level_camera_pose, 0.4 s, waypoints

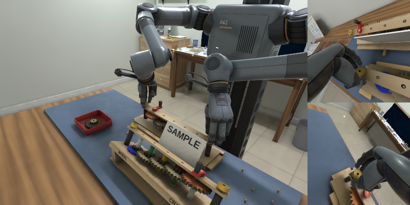R -26 349 692, 0 100 0, 24 0 97, 33, tips 17 22 124, 26 71 124, 6 71 125, -13 40 67. L 190 349 465, -1 100 0, 0 0 100, 33, tips 17 -22 124, 26 -72 125, 6 -72 125, -13 -40 66. Camera 1260, 1 45 89, 100 -3 0
R493587423500600500524500597033t500500500i500500500m500500500r500500500 L548587366499600500500500600033t500500500i500500500m500500500r500500500

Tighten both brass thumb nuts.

R493587423500600500524500597021t500509500i499492500m500495500 L547587366500600500500500600022t500494500i499509500m500506500r500499499
